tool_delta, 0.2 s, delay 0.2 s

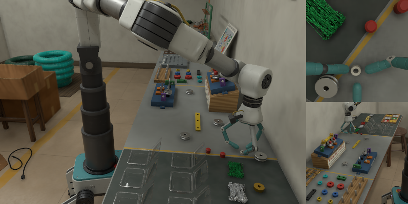R 321 553 731, 0 100 0, 1 0 100, 30, tips 0 -21 168, 18 11 167, -18 11 168. Base. Camera 544, 0 42 91, 100 0 0

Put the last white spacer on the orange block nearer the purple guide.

R501498509500500500499t500501500i500500500m499500500 B500500500
